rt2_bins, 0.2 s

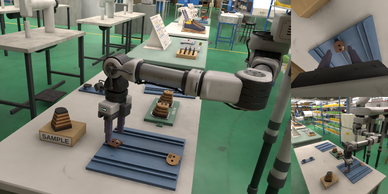R 654 377 59, 0 -1 -100, -17 -99 1, 52. Base. Camera 345 1025 494, 29 -87 -39, -93 -35 8

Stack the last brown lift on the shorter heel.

0 128 127 123 128 128 128 135 128 128 128
